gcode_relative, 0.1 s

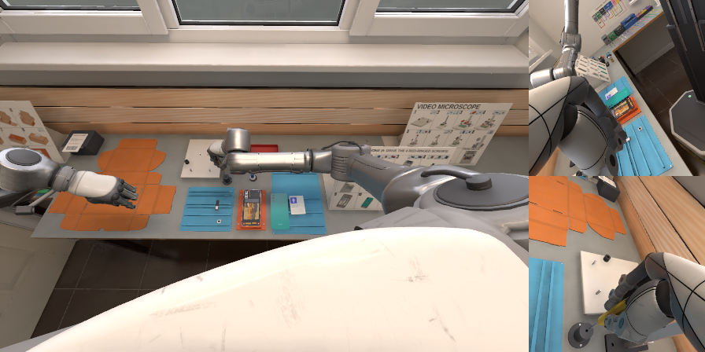R 605 13 140, 0 0 -100, 79 61 0, 4, tips 17 38 134, 26 58 135, 8 59 135, -11 38 70. L 452 300 272, -6 -16 -98, 31 94 -17, 0, tips 23 -48 87, 19 -52 135, 6 -47 80, -11 -44 71. Base. Head -18 60. Camera 120 -19 829, 47 -16 -87, -31 -95 0

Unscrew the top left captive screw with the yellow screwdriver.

T1 G91 G1 X0.0 Y0.0 Z0.0 A0.0 B0.0 C0.0 S0.0
